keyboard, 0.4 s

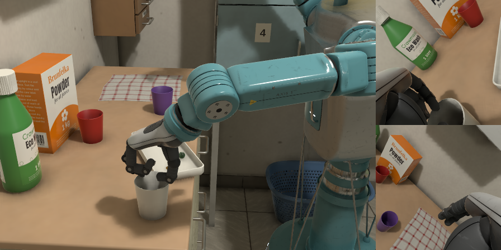R 87 126 1146, 0 100 0, -100 0 6, 96, tips 15 -12 123, 21 106 124, 4 106 125. L -65 403 607, -5 100 2, 95 5 -32, 10, tips 18 -29 107, 18 -65 108, 6 -43 74. Camera 474, 0 43 90, 100 -1 0

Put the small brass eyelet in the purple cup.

L> d1 r10 w5 k1 q1 x2 thumb 0 -2 -1 index 0 2 0
